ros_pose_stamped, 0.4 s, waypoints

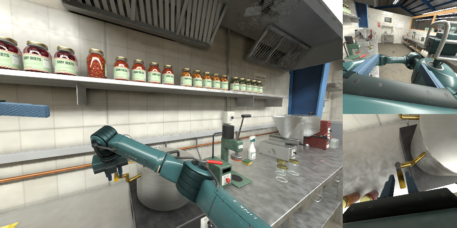R 625 -27 1204, 45 -12 -88, -3 -99 12, 29. L 329 101 1471, -34 -94 -7, -93 34 -11, 110. Camera 111 -39 1483, 90 -43 -5, -43 -90 0
right_pose: {position: {x: 0.6249, y: -0.0271, z: 1.2039}, orientation: {x: 0.971, y: -0.002, z: 0.232, w: 0.060}}
right_gripper: {position: 0.0289}
left_pose: {position: {x: 0.3292, y: 0.1013, z: 1.4708}, orientation: {x: 0.388, y: -0.619, z: 0.422, w: 0.536}}
left_gripper: {position: 0.1100}

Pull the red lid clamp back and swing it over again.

right_pose: {position: {x: 0.6213, y: -0.0277, z: 1.2103}, orientation: {x: 0.970, y: -0.007, z: 0.235, w: 0.060}}
right_gripper: {position: 0.0439}
left_pose: {position: {x: 0.3294, y: 0.1009, z: 1.4708}, orientation: {x: 0.388, y: -0.619, z: 0.422, w: 0.536}}
